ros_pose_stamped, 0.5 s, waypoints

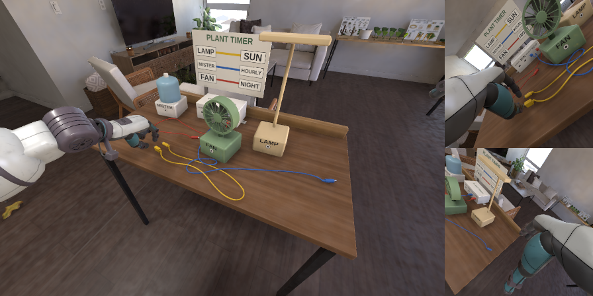R 536 -397 340, 0 0 -100, 100 0 0, 119, tips 21 -14 152, 30 130 154, 6 130 155. L 732 320 60, 35 4 -94, -85 44 -30, 0, tips 21 -53 152, 30 -90 155, 9 -54 93. Base. Camera 251 6 478, 75 5 -66, 7 -100 0
right_pose: {position: {x: 0.5361, y: -0.3969, z: 0.3396}, orientation: {x: 0.708, y: 0.707, z: 0.002, w: 0.000}}
right_gripper: {position: 0.1190}
right_thumb: {thumb_x: 0.0213, thumb_y: -0.0136, thumb_z: 0.1519}
right_index: {index_x: 0.0299, index_y: 0.1296, index_z: 0.1536}
right_middle: {middle_x: 0.0058, middle_y: 0.1303, middle_z: 0.1545}
left_pose: {position: {x: 0.7318, y: 0.3196, z: 0.0604}, orientation: {x: -0.524, y: 0.833, z: -0.077, w: 0.162}}
left_gripper: {position: 0.0000}
left_thumb: {thumb_x: 0.0210, thumb_y: -0.0526, thumb_z: 0.1516}
left_index: {index_x: 0.0296, index_y: -0.0899, index_z: 0.1548}
left_middle: {middle_x: 0.0086, middle_y: -0.0544, middle_z: 0.0929}
base: {forward: 0.0000, left: 0.0000, turn_left: 0.000}

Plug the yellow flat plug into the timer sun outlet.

right_pose: {position: {x: 0.5363, y: -0.3970, z: 0.3392}, orientation: {x: 0.708, y: 0.707, z: 0.002, w: 0.000}}
right_thumb: {thumb_x: 0.0212, thumb_y: -0.0135, thumb_z: 0.1519}
right_index: {index_x: 0.0300, index_y: 0.1295, index_z: 0.1536}
left_pose: {position: {x: 0.7451, y: 0.3063, z: 0.0333}, orientation: {x: -0.524, y: 0.833, z: -0.077, w: 0.161}}
left_thumb: {thumb_x: 0.0211, thumb_y: -0.0524, thumb_z: 0.1516}
left_index: {index_x: 0.0296, index_y: -0.0896, index_z: 0.1547}
left_middle: {middle_x: 0.0086, middle_y: -0.0543, middle_z: 0.0933}
base: {forward: 0.0000, left: -0.0001, turn_left: 0.000}
